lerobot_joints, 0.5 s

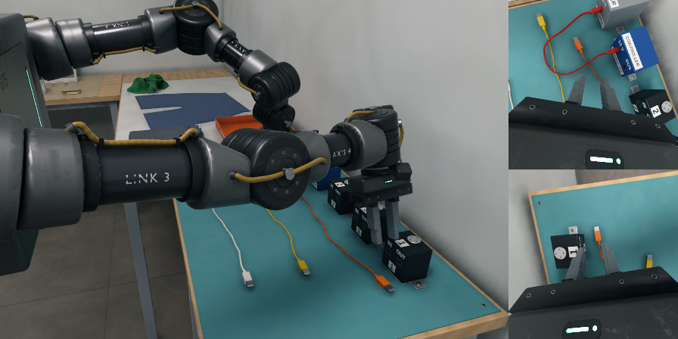R joints 71 -12 -17 24 -39 -101 -39, 697 -121 99, 2 -33 -94, -100 -7 0, 30. L joints 100 9 -126 78 -77 -13 34, 649 251 102, 34 46 -82, 81 -59 0, 29. Torso joints 720. Base. Camera 262 -605 522, 30 85 -43, 94 -34 0
{"right_j1.pos": 70.8, "right_j2.pos": -11.6, "right_j3.pos": -16.8, "right_j4.pos": 23.8, "right_j5.pos": -39.1, "right_j6.pos": -101.5, "right_j7.pos": -39.1, "right_grip.pos": 27, "left_j1.pos": 99.8, "left_j2.pos": 8.5, "left_j3.pos": -126.2, "left_j4.pos": 77.8, "left_j5.pos": -77.0, "left_j6.pos": -12.7, "left_j7.pos": 34.1, "left_grip.pos": 26, "t1.pos": 719.9, "forward.pos": 0.0, "left.pos": 0.0, "turn_left.pos": 0.0}

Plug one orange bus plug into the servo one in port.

{"right_j1.pos": 70.3, "right_j2.pos": -11.5, "right_j3.pos": -15.9, "right_j4.pos": 25.2, "right_j5.pos": -40.7, "right_j6.pos": -102.6, "right_j7.pos": -37.8, "right_grip.pos": 27, "left_j1.pos": 100.0, "left_j2.pos": 8.8, "left_j3.pos": -126.1, "left_j4.pos": 78.8, "left_j5.pos": -77.4, "left_j6.pos": -13.0, "left_j7.pos": 34.8, "left_grip.pos": 26, "t1.pos": 719.9, "forward.pos": -13.1, "left.pos": 0.2, "turn_left.pos": -1.6}
